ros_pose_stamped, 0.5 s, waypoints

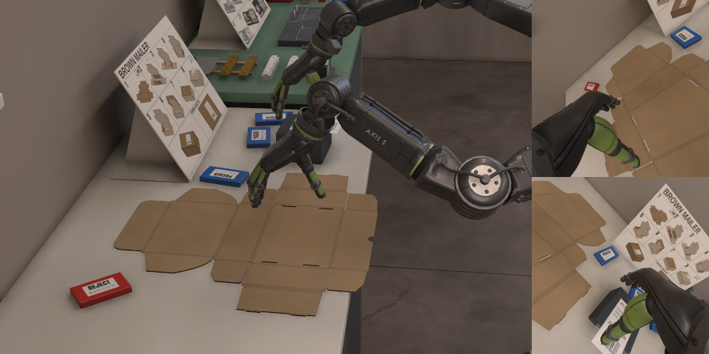R 652 -222 939, -12 -2 -99, 99 7 -13, 96, tips 15 -12 123, 21 106 124, 4 106 125, -13 107 122, -28 104 102. L 659 199 946, -13 0 -99, -99 10 12, 96, tips 15 12 123, 21 -106 124, 4 -106 125, -13 -107 122, -28 -104 102. Base. Camera 550 1646 1724, 9 -89 -45, -100 -9 -4
right_pose: {position: {x: 0.6519, y: -0.2219, z: 0.9387}, orientation: {x: -0.681, y: -0.730, z: 0.049, w: 0.040}}
right_gripper: {position: 0.0960}
right_thumb: {thumb_x: 0.0149, thumb_y: -0.0121, thumb_z: 0.1231}
right_index: {index_x: 0.0211, index_y: 0.1057, index_z: 0.1242}
right_middle: {middle_x: 0.0039, middle_y: 0.1063, middle_z: 0.1253}
right_ring: {ring_x: -0.0125, ring_y: 0.1067, ring_z: 0.1216}
right_little: {little_x: -0.0282, little_y: 0.1044, little_z: 0.1022}
left_pose: {position: {x: 0.6592, y: 0.1994, z: 0.9463}, orientation: {x: 0.668, y: -0.741, z: -0.040, w: 0.048}}
left_gripper: {position: 0.0960}
left_thumb: {thumb_x: 0.0150, thumb_y: 0.0120, thumb_z: 0.1231}
left_index: {index_x: 0.0211, index_y: -0.1057, index_z: 0.1242}
left_middle: {middle_x: 0.0040, middle_y: -0.1062, middle_z: 0.1253}
left_ring: {ring_x: -0.0126, ring_y: -0.1069, ring_z: 0.1215}
left_little: {little_x: -0.0282, little_y: -0.1044, little_z: 0.1022}
base: {forward: 0.0000, left: 0.0000, turn_left: 0.000}

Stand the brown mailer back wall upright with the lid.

right_pose: {position: {x: 0.6521, y: -0.2215, z: 0.9388}, orientation: {x: -0.681, y: -0.730, z: 0.048, w: 0.040}}
right_thumb: {thumb_x: 0.0149, thumb_y: -0.0120, thumb_z: 0.1231}
left_pose: {position: {x: 0.6592, y: 0.1997, z: 0.9462}, orientation: {x: 0.668, y: -0.741, z: -0.041, w: 0.048}}
base: {forward: 0.0247, left: 0.1150, turn_left: -0.054}
